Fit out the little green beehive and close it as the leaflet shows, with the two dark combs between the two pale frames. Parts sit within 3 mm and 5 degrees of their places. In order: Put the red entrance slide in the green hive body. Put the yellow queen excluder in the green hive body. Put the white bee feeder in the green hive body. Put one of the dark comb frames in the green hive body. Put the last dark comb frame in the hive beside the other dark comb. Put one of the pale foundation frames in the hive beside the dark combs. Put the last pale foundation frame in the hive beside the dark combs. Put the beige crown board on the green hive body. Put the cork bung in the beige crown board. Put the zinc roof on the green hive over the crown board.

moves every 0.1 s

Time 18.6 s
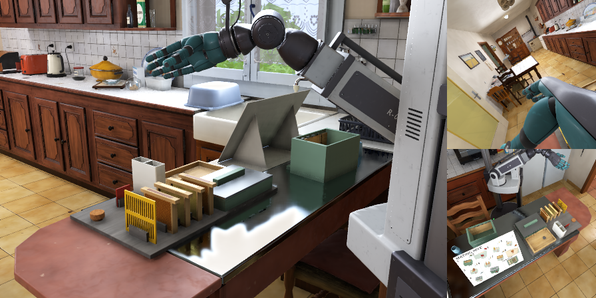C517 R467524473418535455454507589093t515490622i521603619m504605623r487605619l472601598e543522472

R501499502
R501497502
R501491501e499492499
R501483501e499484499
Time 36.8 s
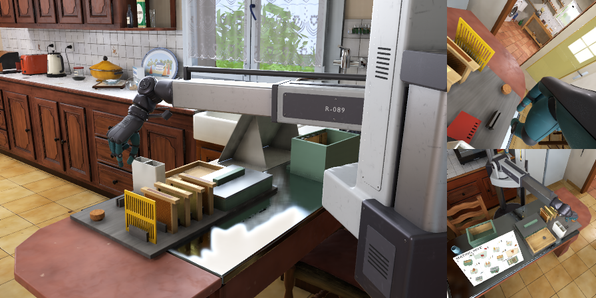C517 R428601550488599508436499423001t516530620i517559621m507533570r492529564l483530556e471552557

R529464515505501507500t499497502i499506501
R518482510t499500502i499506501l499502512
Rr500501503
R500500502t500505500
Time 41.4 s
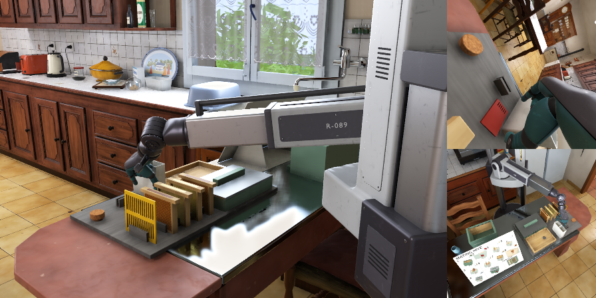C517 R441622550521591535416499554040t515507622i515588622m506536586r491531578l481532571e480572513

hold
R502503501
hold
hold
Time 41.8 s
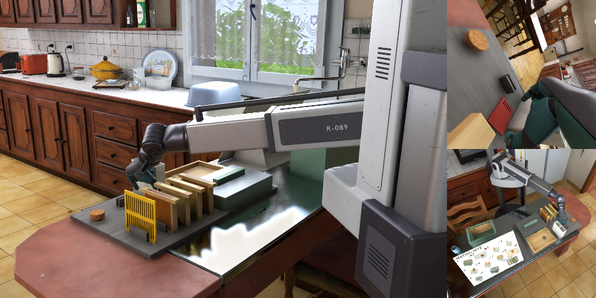C517 R442625549522591536416499554040t515507622i515588622m506536586r491531578l481532571e480575512

hold
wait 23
R502506501
R503512501500499500500
R502514501
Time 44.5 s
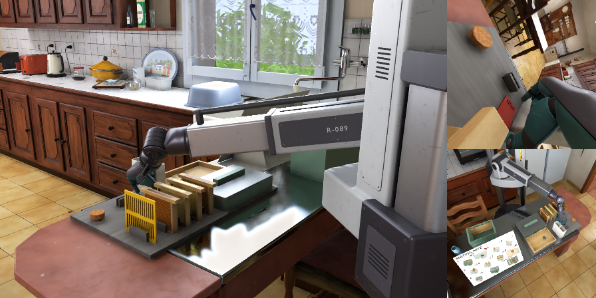C517 R443628549522591536415499553040t515507622i515588622m506536586r491531578l481532571e481577512

R501513501
R501513501
R501511501
R501506501
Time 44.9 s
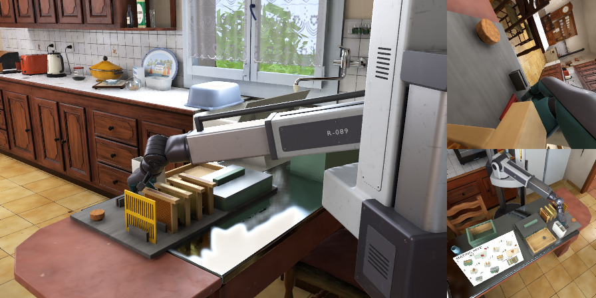C517 R443633549522591536415499553040t515507622i515588622m506536586r491531578l481532571e481581512

R501502501
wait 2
Rt501501500i500492501
Rt501504500
Rt501505500
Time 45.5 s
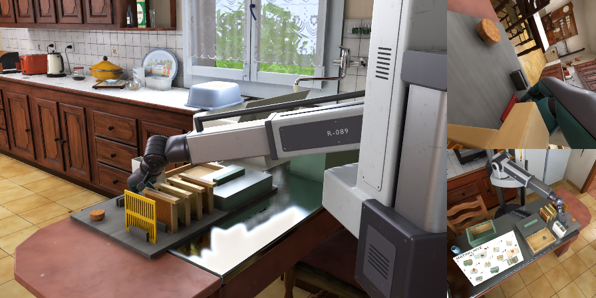C517 R443633549522591536416499553037t514507622i515582623m506536586r491531578l481532571e481582512

Rt501504500
hold
Rt501504500
Rt501505500
Rt501506500
Rt501506500i500502500
Ri500498500m500500499r500500499l501500499
Rt501508499i500496500m500498496r500499496l501500497
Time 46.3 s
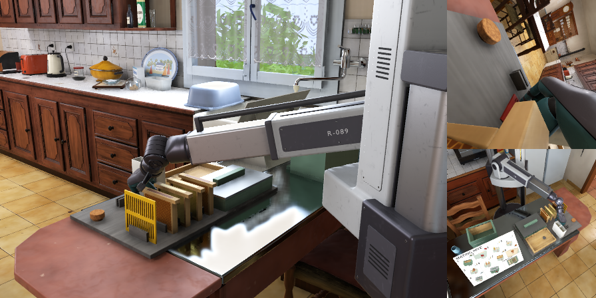C517 R443633549522591535416499554034t514510622i515581623m506536586r491531578l482532571e481582512

Ri500495500l502499496
Rt502507499i500496500m500498496r500499496l502499496
Rm501498496r500499496l502499496
Rt502505500i500497500m501499496r500499496
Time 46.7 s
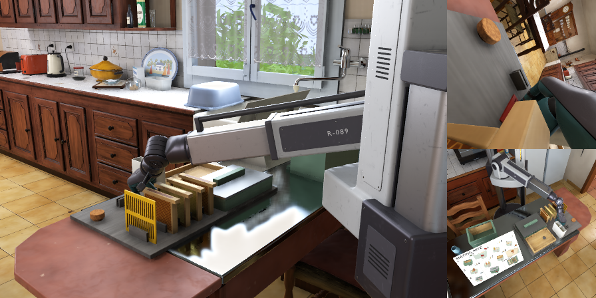C517 R443633549522591536415499553026t514515622i515577623m507534581r492530573l483531565e481582512

Rm500499496r500499496l501500497
Ri500497500m500499497r500499496
Rt501505500m500500497
Ri500497500r500500497l500501499
Rm500500498
R501501497498498501500
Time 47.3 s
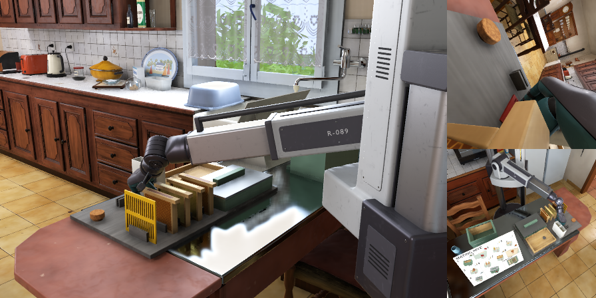C517 R443633549522591536415499553025t513515622i515577623m507533576r492529569l483531561e481582512

R501500493496496502500r500500498
R499500490494494504500
R497500488492493505500
R495500488490492505500
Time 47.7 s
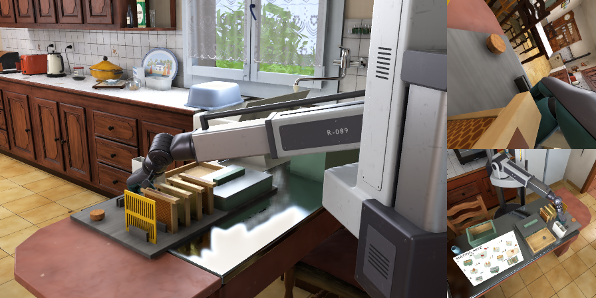C517 R441633545514595529411499546021t512519621i515577623m507533575r492529569l483531561e484580513

R494500489490492505500t503503500i501497500
R493501490491492504500t503501500i501499500m500500501l501500501
R492501491492493503500t503505500i500494500m500501503r499501501l501500503
R491501491492493503500t503505500i500496500m500501504r499501502l500500504
